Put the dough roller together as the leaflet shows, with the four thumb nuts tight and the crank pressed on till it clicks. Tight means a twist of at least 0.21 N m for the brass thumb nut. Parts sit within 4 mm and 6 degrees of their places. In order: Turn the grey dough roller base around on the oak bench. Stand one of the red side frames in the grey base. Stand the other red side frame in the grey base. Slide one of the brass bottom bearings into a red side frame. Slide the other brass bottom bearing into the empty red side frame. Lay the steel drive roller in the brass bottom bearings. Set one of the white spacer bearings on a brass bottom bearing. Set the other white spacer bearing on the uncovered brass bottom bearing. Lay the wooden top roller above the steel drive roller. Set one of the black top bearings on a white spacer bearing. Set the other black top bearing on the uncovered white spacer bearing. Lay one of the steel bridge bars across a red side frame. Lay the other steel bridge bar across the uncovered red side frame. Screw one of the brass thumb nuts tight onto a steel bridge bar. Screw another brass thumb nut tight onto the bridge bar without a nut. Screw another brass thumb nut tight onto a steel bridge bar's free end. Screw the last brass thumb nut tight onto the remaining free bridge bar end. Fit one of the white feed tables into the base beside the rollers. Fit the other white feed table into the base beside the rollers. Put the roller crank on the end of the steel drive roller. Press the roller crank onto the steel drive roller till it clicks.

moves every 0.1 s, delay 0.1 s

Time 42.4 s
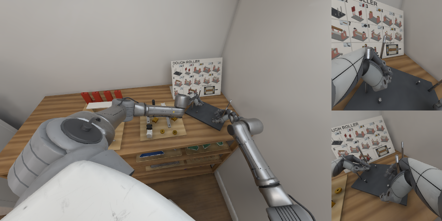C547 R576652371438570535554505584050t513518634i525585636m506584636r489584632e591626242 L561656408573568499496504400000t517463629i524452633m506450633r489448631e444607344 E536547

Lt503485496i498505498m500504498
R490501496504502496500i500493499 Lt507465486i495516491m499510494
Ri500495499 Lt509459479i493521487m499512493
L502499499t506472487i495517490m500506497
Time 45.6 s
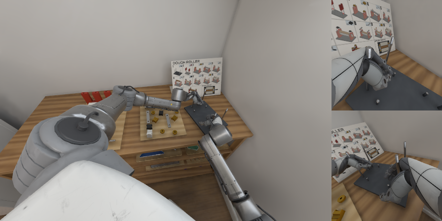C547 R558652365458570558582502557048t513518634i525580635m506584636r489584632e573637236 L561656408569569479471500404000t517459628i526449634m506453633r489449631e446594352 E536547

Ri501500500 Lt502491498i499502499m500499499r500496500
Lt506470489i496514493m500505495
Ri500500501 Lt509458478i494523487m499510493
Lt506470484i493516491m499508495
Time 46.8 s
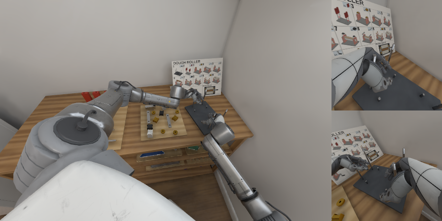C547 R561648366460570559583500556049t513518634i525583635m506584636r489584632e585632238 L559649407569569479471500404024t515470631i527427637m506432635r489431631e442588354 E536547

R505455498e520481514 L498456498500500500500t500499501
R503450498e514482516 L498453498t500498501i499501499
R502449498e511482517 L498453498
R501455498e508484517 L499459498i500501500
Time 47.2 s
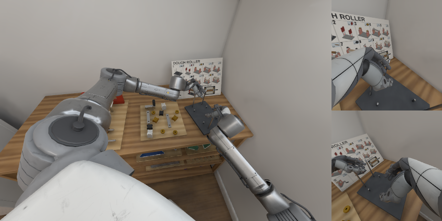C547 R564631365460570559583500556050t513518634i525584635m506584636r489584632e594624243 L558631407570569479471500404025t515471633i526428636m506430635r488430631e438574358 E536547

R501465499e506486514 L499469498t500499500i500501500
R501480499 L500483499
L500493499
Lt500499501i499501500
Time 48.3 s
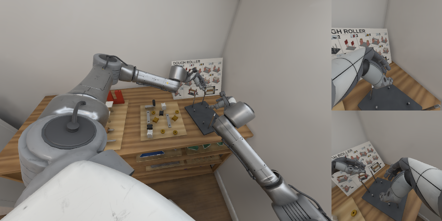C547 R564616365460571559583500556050t513518634i525584635m506584636r489584632e596619248 L558619407569569478471500404022t515469635i525430635m506430636r488430631e436563359 E536547

hold
Lt500501500i500497501m500502499
Lt498511502i499486503m500511491r500506497
Lt495526502i496471503m499520473r500523481
Lt495535499i494466499m500521460r500527461
Lt496529496i494475495m500510459r500519453
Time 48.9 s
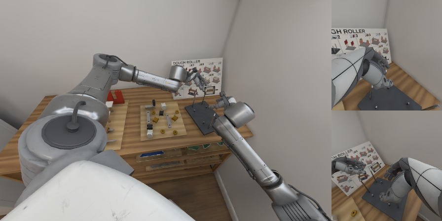C547 R564617365460571559583500556050t513518634i525584635m506584636r489584632e596619248 L558618407569569478471500404037t513481637i523413639m506443622r489440624e436563359 E536547

Lm501502478r500504466
Li497493498m501499489r501497483
Lr501498493
Lt500499500i499498499r501499496
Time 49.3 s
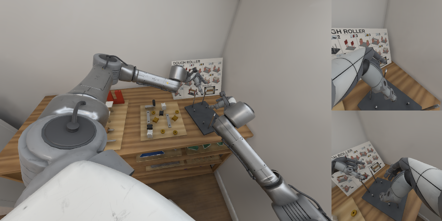C547 R564616365460571559583500556050t513518634i525584635m506584636r489584632e596619248 L558618407569569478471500404071t509510633i517391636m506453583r489457575e436563359 E536547

R505493492500501500500 L490499499t501494501i500504501m500500499r500500498
R513485482500503500500 L474500501500499500500t501491501i500508501
R522476470500505500500 L455500503500498500500t502489501i500510501
R529471461500507500500e520498483 L442499504500498501500t502489500i500510500
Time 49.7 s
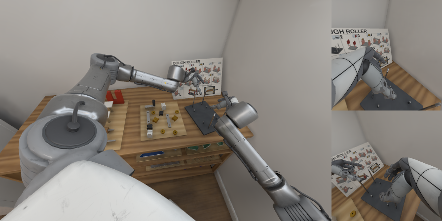C547 R566614362461571559584500554050t513518634i525584635m506584636r489584632e597619246 L553619407569569479471500404064t510504634i516394636m507453581r489456572e431563358 E536547

R534471456500508500500e522497480 L436499504500498501500t502490500i500510500
R536476454500510500500e520499477 L435500504500498501500t502491500i500510500
R538482453500511500500e517501474 L436501504500496501500t501491500i500510500
R540486452499512500500e516502471 L435501504500493502500t501487499i501512499m500500498r500500498
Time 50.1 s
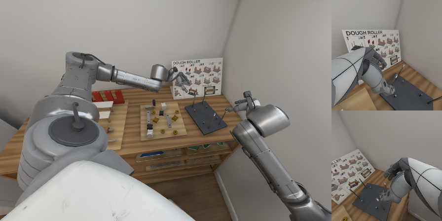C547 R582602344469570564590500543050t513518634i525584635m506584636r489584632e608619235 L525619410569570482475500403042t512489634i516409636m507453581r489456572e409557350 E536547

R540489451499512500500e515503469 L436501504500488504500t500502500i500499500m500500499r500501500
R540492449500511500500e515503465 L435500503501484506500t500502500i500499500
R540493449500511500500e514503462 L436500502501480507500t500496500i500506500
R540494448499510500500e513501460 L437500502500476508500t500498500i500501500m500500501r500499500
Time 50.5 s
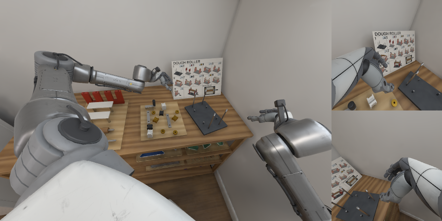C547 R597598327479570568596500529050t513518634i525584635m506584636r489584632e613621225 L502619412568573493490499401037t513486634i516413636m507453579r489457571e397554342 E536547

R536495453499509500500e511499462 L438501502499474508500
R530497460500507500500e509499466 L438502503498474508500
R520498474 L437502503498474508500
R509499488500502500500 L437501504497474509500
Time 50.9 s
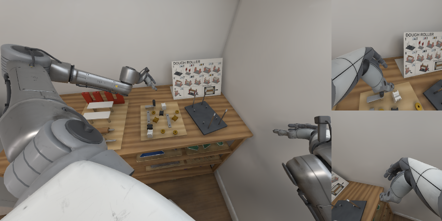C547 R612597309487570570598501518050t513518634i525584635m506584636r489584632e617621209 L475620415558580514525499403034t513484634i516414636m507453580r489456571e387546334 E536547

L437501505496473509500
R500499499 L437502504495473508500
L438503504495473508500
L440504504494472508500
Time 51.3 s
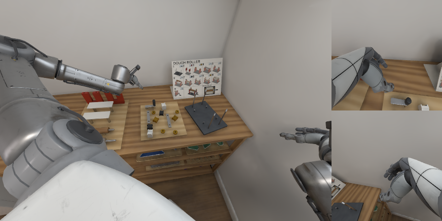C547 R614596307488570570599501516050t513518634i525584635m506584636r489584632e618621206 L449621417541587528558499419034t513484634i516414636m507453580r489456571e384537329 E536547

L443505504493471507500
L446507504492471506500
L446509505491470506500e507510510
L446510505491470505500e510511513
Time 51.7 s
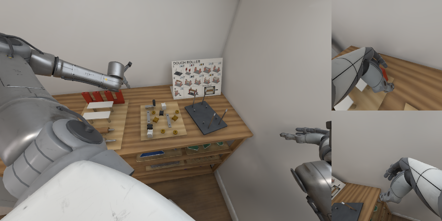C547 R614596307488570570599501516050t513518634i525584635m506584636r489584632e618621206 L421624420519593532588499452034t513484634i516414636m507453580r489456571e384537330 E536547

L447509506491470504500e511514514
L447509506490470503500
L451508505491472502500
L459507503492477502500
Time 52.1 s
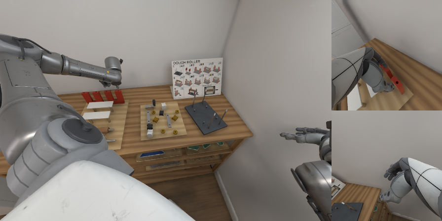C547 R614596307488570570599501516050t513518634i525584635m506584636r489584632e618621206 L401628422505597525599499487034t513484634i516414636m507453580r489456571e387540333 E536547

L474504502495485501500
L489501500497493501500
hold
hold
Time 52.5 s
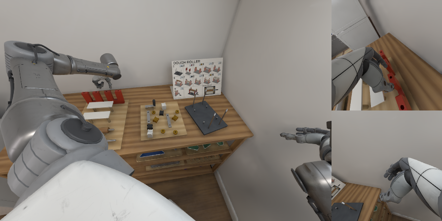C547 R614596306488570570599501516050t513518634i525584635m506584636r489584632e618621206 L388630423499598517600500510034t513484634i516414636m507453580r489456571e391546337 E536547

hold
hold
hold
R500500499 L501499500
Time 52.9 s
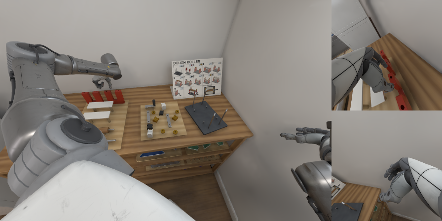C547 R614596307488570570599501516050t513518634i525584635m506584636r489584632e618621206 L388630423498599517600500510034t513484634i516414636m507453580r489456571e391546337 E536547

hold
hold
hold
L500506498
L500514497501499500500
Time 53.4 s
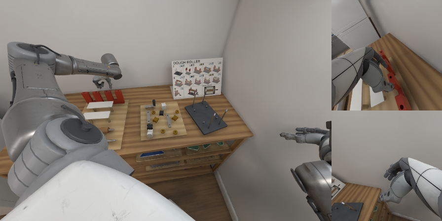C547 R614596307488570570599501516050t513518634i525584635m506584636r489584632e618621206 L388630423498599517600500510034t513484634i516414636m507453580r489456571e391546337 E536547

L500520497
L500519498
L501515498
L500511498
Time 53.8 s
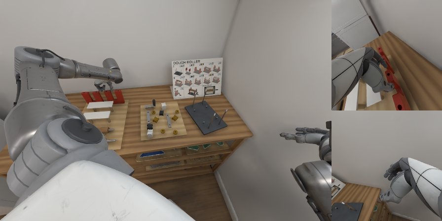C547 R614596307488570570599501516050t513518634i525584635m506584636r489584632e618621206 L388638423498598518599500511034t513484634i516414636m507453580r489456571e392550338 E536547

L500506498
hold
hold
hold
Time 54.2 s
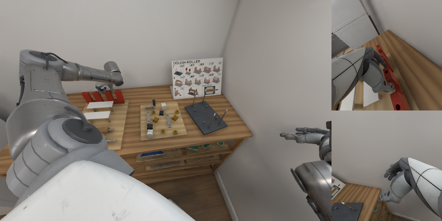C547 R614596307488570570599501516050t513518634i525584635m506584636r489584632e618621206 L388641423498598518599500511034t513484634i516414636m507453580r489456571e392552339 E536547

hold
hold
L500497498
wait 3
Lt500501500i500502500
L501500499t501498500i500505500
Li500505500
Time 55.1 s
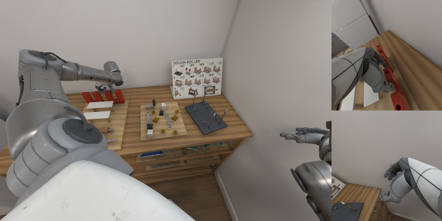C547 R614596307488570570599501516050t513518634i525584635m506584636r489584632e618621206 L388641423498598518599500511034t513484634i516414636m507453580r489456571e392552339 E536547

Lt501497500i500505500
Lt501497500i500505500
L500498498t501497500i500506500
Lt501496500i500501500
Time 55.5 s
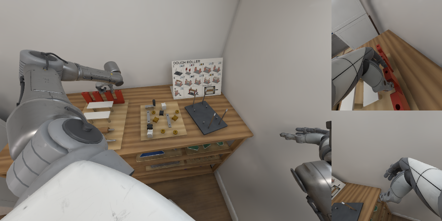C547 R614596307488570570599501516050t513518634i525584635m506584636r489584632e618621206 L388641423498598518599500511028t513481634i517420636m507453580r489456571e392552339 E536547

Lt501496500
Lt500496500i500507499
Lt501485497i502520495m500500497r500500498
Lt502474493i504531491r500500497
Lt502470491i504532489m500500496r500500497
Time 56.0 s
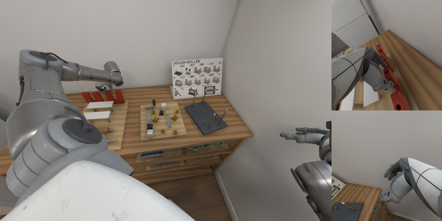C547 R614596307488570570599501516050t513518634i525584635m506584636r489584632e618621206 L388641423498598518599500511023t514478634i517423635m507453578r489456569e392552339 E536547

L500497498t503469491i504532489m500500497r500500497
L501495498t503469491m500500497r500500497
L500491499t503469491m500500497r500500497
L501487499t502469490m500500497r500499497
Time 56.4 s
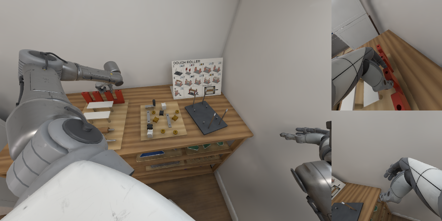C547 R614596307488570570599501516050t513518634i525584635m506584636r489584632e618621206 L388640422498598518599500510023t514478634i516424635m507453574r489456566e392552338 E536547

L501482498t502468490m500500497r500499497
L502477497500501499500t502468490m500500497r500499497
R501499497500500500500 L505471495500502499500t502468490m500500497r500499497
L510469494500504499500t502468490m500499498
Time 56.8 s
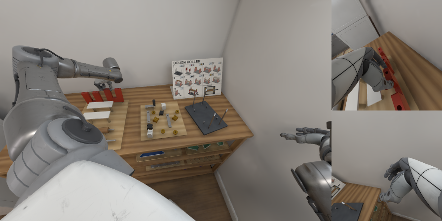C547 R614596306488570570599501516050t513518634i525584635m506584636r489584632e618621206 L389633422498598518600500509023t514478634i516424635m507453570r489455562e391547337 E536547

L518469493500507499500t502468490m500499498r500499499
L525469492500509499500t502468490m500499499
L534470489500512499500t502468490m500499499
L541472486500515499500t502468490
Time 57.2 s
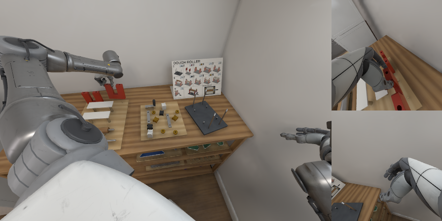C547 R614596306488571570599501516050t513518634i525584635m506584636r489584632e618621206 L399621419500598518600500497024t514478634i516424635m507452568r489454561e388540334 E536547

R500500498 L548473485500518499500t502468490
L551474484500519499500t502468490
L553476484499520498500t502468490
L554477484499520498500t501468490
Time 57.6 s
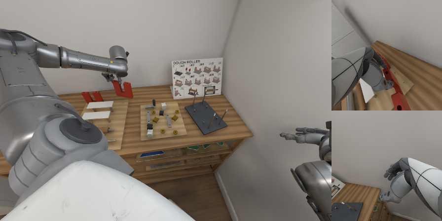C547 R614596307488571570599501516050t513518634i525584635m506584636r489584632e618621206 L417613415504598518597501474024t514478634i516424635m507451568r489454561e387536332 E536547

L554478484499521498500t501468490
L550480484499520498500t501468490e505496504
L532486489499513499500t501468490e505496504
Lt501468490e503499503
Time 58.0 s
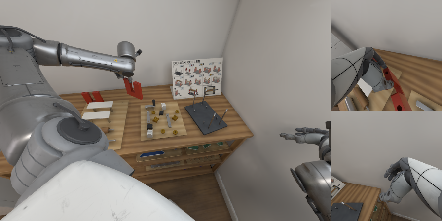C547 R614597307488571570599501516050t513518634i525584635m506584636r489584632e618621206 L438606409509598515586500449024t514479634i516424635m507451568r489454561e388534332 E536547

L501498498500501499500t501467490
Lt501467490
R500499498 Lt501467490
Lt501467490
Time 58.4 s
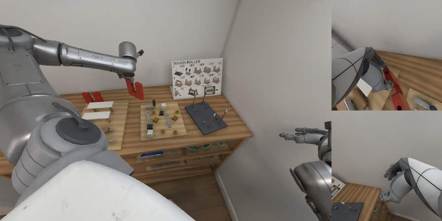C547 R614597307488571570599501516050t513518634i525584635m506584636r489584632e618621206 L439606409510598515585499447024t514479634i516424635m507451568r489454561e388533332 E536547

L501496498499500499500t501467490
L511494495499505499500t501467490
L530490490499513499500t501467490
L545487486500519499500t501467490
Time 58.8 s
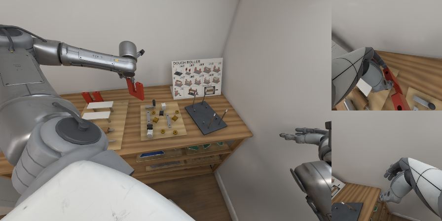C547 R614597307488571570599501516050t513518634i525584635m506584636r489584632e618621206 L442605408511598514582499443024t514479634i516424635m507451568r489454561e388533333 E536547

L550487485500522498500t501467490
L548490485499523498500t500467490
L547492485499524499500t500467490
L546493485499523499500t500467490
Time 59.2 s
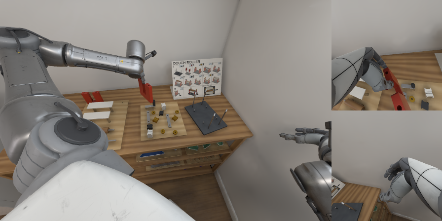C547 R614597307488571570599501516050t513518634i525584635m506584636r489584632e617621206 L461602403515598509561498420024t514479634i516424635m507451568r489454561e390536336 E536547

L547494486499523499500t500467490
L547493486499524499500t500467490e515509513
L547493486499524499500t500467490e515508513
L546493486499523498500t500467490e516510513
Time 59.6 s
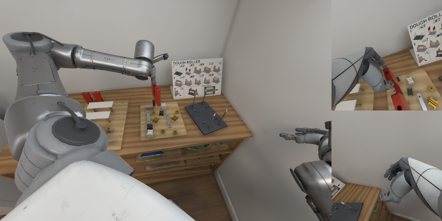C547 R614597307488571570599501516050t513518634i525584635m506584636r489584632e618621206 L481600398517599503531498405024t514479634i516424635m507451568r489454561e395539340 E536547

L546493485499523498500t500467490e519511514
L546493485499524499500t500467490e522511515
L547493486499524499500t500467490e522509515
L547494487499523499500t500467490e526510516
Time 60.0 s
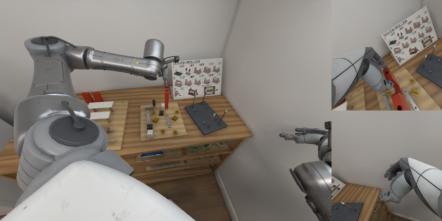C547 R614597307488571570599501516050t513518634i525584635m506584636r489584632e617621206 L500599392517598496498497400024t514479634i516424635m507451568r489454561e402544346 E536547

Re501500501 L547494486499523499500t500467490e527510516
L548493485499523499500t499467490e529510516
Re501502502 L548495485499523500500t499467490e533509516
L550493485500522500500t499467490e537508516
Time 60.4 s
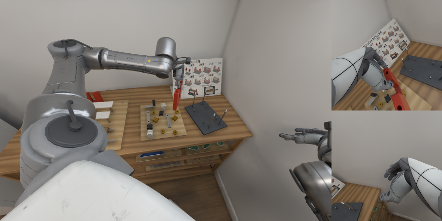C547 R614597307488571570599501516050t513518634i525584635m506584636r489584632e617622206 L520598387516598490465496406024t514479634i516424635m507451568r489454561e412549352 E536547

L551494484500521500500t499467490e540508516
L553493484499521499500t499467490e545507516
L555494483499520499500t499467490e548505514
L556495483499519500500t499467490
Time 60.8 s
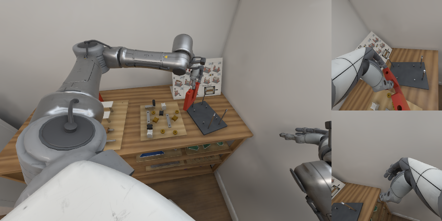C547 R614597307488571570599501516050t513518634i525584635m506584636r489584632e617621206 L541596382512598486439496421024t514479634i516424635m507451568r489454561e427551358 E536547

L558494482500519500500t499467490
L557495482500519500500t499467490
L557496483500519500500t499467490
L553497484500517500500t499467490
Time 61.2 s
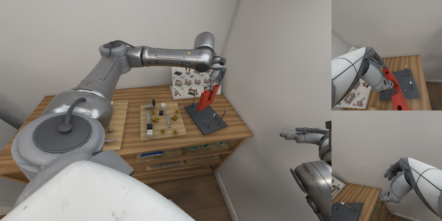C547 R614596306488571570599501516050t513518634i525584635m506584636r489584632e617621206 L564595375507598483419496441024t514479634i516424635m507451568r489454561e448553362 E536547

L546499486500515500500t499467490
L536501488500512500500t499467490
L527502491500509500500t498467490e534500496
L517502494500505500500t498467490e524499497
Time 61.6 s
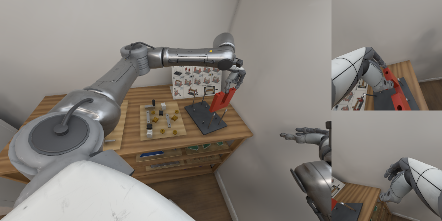C547 R613597306488571570599501516050t513518634i525584635m506584636r489584632e617621206 L584596370503598482408496460024t514479634i516424635m507451568r489454561e469554362 E536547

Re500499501 L508502496499503500500t498467490
L503501498t498467490
Lt498467490
L498499499t498467490
